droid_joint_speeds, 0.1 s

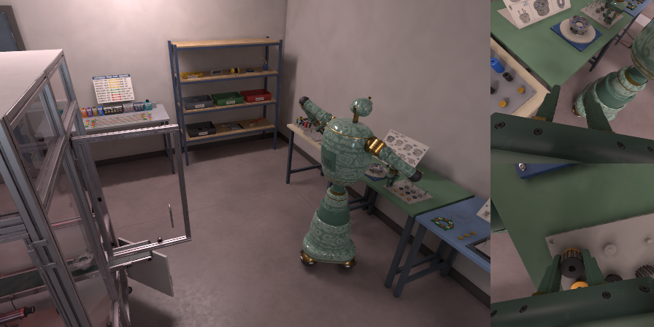R joints 52 46 -81 113 -155 99 -51, 351 -193 878, -1 -1 -100, 100 -2 -1, 33. L joints 47 128 -93 115 -28 65 -144, 184 463 1079, 38 -66 -65, -86 -51 0, 40. Torso joints 418. Base. Camera -1528 -1557 2198, 35 80 -49, 92 -40 0

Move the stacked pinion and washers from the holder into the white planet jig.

[0.08, 0.03, 0.01, 0.09, 0.04, 0.09, -0.01, 0.77, 0.00, 0.00, 0.00, 0.00, 0.00, 0.00, 0.00, 0.64, 0.000, 0.000, 0.000, 0.00]
